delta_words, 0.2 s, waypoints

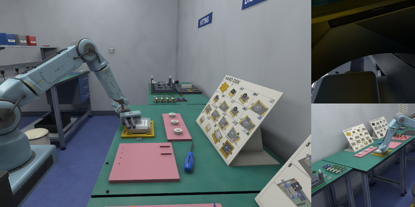R -124 349 797, 36 32 -87, 93 -1 38, 16. Base. Camera 1219, 0 29 96, 100 0 0

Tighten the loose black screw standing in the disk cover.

R left 1 up 4 tipaway 0
